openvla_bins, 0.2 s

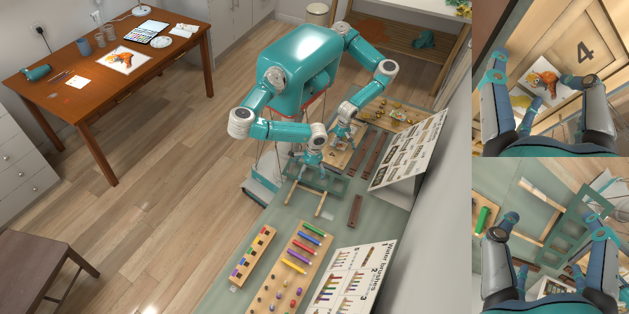R 311 53 1355, 3 64 76, 68 -57 45, 118, tips 0 -66 123, 67 0 123, 0 66 123, -66 0 123. L 519 -75 1615, 4 64 77, -56 65 -52, 42, tips 0 28 122, 80 0 120, 0 -28 122, -86 0 117. Base. Camera 1246, -4 -64 -77

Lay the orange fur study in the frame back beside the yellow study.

128 128 128 128 128 128 239 128 128 128 128 128 128 128 128 128 128 128 128 128 128 129 128 129 127 55 128 128 128 128 128 128 128 128 128 128 128 128 128 128 128
